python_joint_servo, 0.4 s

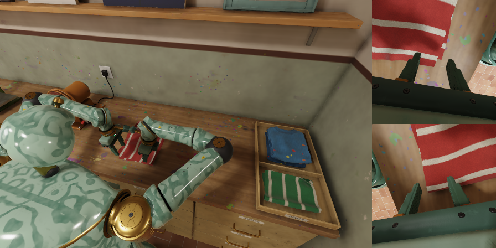R joints 114 40 -97 125 -109 87 -32, 419 -90 57, 2 22 -98, 100 3 3, 51. L joints 119 30 -100 122 125 -89 29, 415 63 59, 3 -11 -99, -100 -4 -3, 50. Torso joints 218. Base. Camera -16 -420 738, 70 21 -68, 28 -96 -1
right.servo_j([1.993, 0.694, -1.684, 2.187, -1.898, 1.512, -0.563])
right.gripper.move(0.051)
left.servo_j([2.075, 0.515, -1.745, 2.125, 2.176, -1.560, 0.508])
left.gripper.move(0.050)
torso.move(0.218)
base.move(0.000, 0.000, 0.000)

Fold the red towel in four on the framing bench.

right.servo_j([1.941, 0.710, -1.720, 2.205, -1.959, 1.471, -0.533])
left.servo_j([2.013, 0.507, -1.772, 2.136, 2.084, -1.530, 0.515])
